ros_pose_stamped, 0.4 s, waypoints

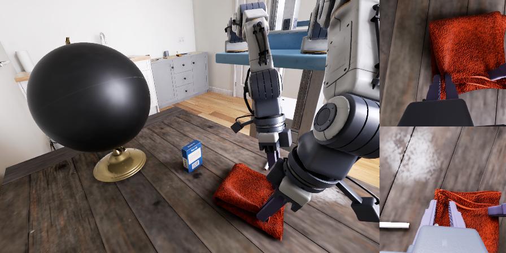R 732 290 28, 9 31 -95, 95 25 18, 22. L 839 317 35, 6 -34 -94, -98 -21 1, 8. Camera 1092 426 381, -53 -71 -46, -77 63 -9
right_pose: {position: {x: 0.7323, y: 0.2902, z: 0.0281}, orientation: {x: -0.591, y: -0.790, z: -0.154, w: 0.056}}
right_gripper: {position: 0.0217}
left_pose: {position: {x: 0.8394, y: 0.3172, z: 0.0345}, orientation: {x: 0.765, y: -0.620, z: 0.133, w: 0.111}}
left_gripper: {position: 0.0077}

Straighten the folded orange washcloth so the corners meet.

right_pose: {position: {x: 0.7337, y: 0.2904, z: 0.0292}, orientation: {x: -0.591, y: -0.790, z: -0.155, w: 0.055}}
right_gripper: {position: 0.0157}
left_pose: {position: {x: 0.8392, y: 0.3171, z: 0.0348}, orientation: {x: 0.765, y: -0.620, z: 0.133, w: 0.112}}
left_gripper: {position: 0.0075}
